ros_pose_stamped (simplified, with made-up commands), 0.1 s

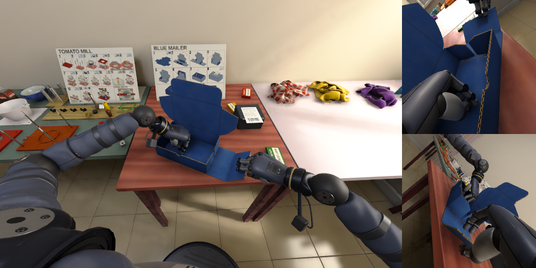R 420 -56 55, 37 39 -84, 12 88 46, 28, tips 15 25 124, 24 68 126, 6 68 125, -10 40 66, -22 39 59. L 474 204 15, 1 -1 -100, -46 89 -1, 0, tips 14 -52 118, 24 -43 123, 5 -39 119, -10 -42 60, -22 -41 55. Base. Camera 125 21 522, 66 19 -73, 28 -96 0
right_pose: {position: {x: 0.4200, y: -0.0563, z: 0.0546}, orientation: {x: 0.102, y: 0.954, z: 0.224, w: 0.168}}
right_gripper: {position: 0.0276}
right_thumb: {thumb_x: 0.0150, thumb_y: 0.0254, thumb_z: 0.1244}
right_index: {index_x: 0.0238, index_y: 0.0680, index_z: 0.1255}
right_middle: {middle_x: 0.0063, middle_y: 0.0682, middle_z: 0.1255}
right_ring: {ring_x: -0.0101, ring_y: 0.0402, ring_z: 0.0658}
right_little: {little_x: -0.0215, little_y: 0.0387, little_z: 0.0594}
left_pose: {position: {x: 0.4736, y: 0.2037, z: 0.0151}, orientation: {x: -0.239, y: 0.971, z: -0.005, w: 0.006}}
left_gripper: {position: 0.0000}
left_thumb: {thumb_x: 0.0143, thumb_y: -0.0516, thumb_z: 0.1184}
left_index: {index_x: 0.0239, index_y: -0.0431, index_z: 0.1226}
left_middle: {middle_x: 0.0050, middle_y: -0.0386, middle_z: 0.1189}
left_ring: {ring_x: -0.0097, ring_y: -0.0417, ring_z: 0.0605}
left_little: {little_x: -0.0215, little_y: -0.0406, little_z: 0.0549}
base: {forward: 0.0000, left: 0.0000, turn_left: 0.000}

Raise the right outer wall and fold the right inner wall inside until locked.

right_pose: {position: {x: 0.4220, y: -0.0484, z: 0.0465}, orientation: {x: 0.103, y: 0.954, z: 0.227, w: 0.168}}
right_gripper: {position: 0.0280}
right_thumb: {thumb_x: 0.0155, thumb_y: 0.0248, thumb_z: 0.1246}
right_index: {index_x: 0.0241, index_y: 0.0678, index_z: 0.1251}
right_middle: {middle_x: 0.0063, middle_y: 0.0683, middle_z: 0.1255}
right_ring: {ring_x: -0.0095, ring_y: 0.0400, ring_z: 0.0659}
right_little: {little_x: -0.0213, little_y: 0.0386, little_z: 0.0594}
left_pose: {position: {x: 0.4709, y: 0.2056, z: 0.0024}, orientation: {x: -0.237, y: 0.971, z: 0.001, w: 0.001}}
left_thumb: {thumb_x: 0.0084, thumb_y: -0.0457, thumb_z: 0.1195}
left_index: {index_x: 0.0299, index_y: -0.0512, index_z: 0.1256}
left_middle: {middle_x: 0.0010, middle_y: -0.0498, middle_z: 0.1259}
left_ring: {ring_x: -0.0098, ring_y: -0.0417, ring_z: 0.0604}
left_little: {little_x: -0.0212, little_y: -0.0406, little_z: 0.0550}
